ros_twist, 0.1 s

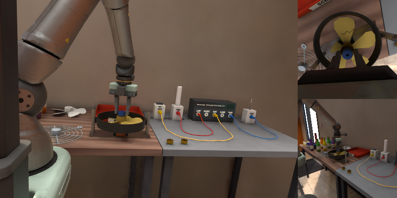R 405 -256 904, 0 0 -100, -33 -94 0, 37. Base. Camera -460 -207 1130, 97 -18 -18, -17 -98 9

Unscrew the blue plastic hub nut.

twist: {linear: {x: 0.000, y: 0.000, z: 0.000}, angular: {x: 0.00, y: 0.00, z: -2.07}}
gripper: {position: 0.037}
cmd_vel: {linear: {x: 0.000, y: 0.000}, angular: {z: 0.00}}
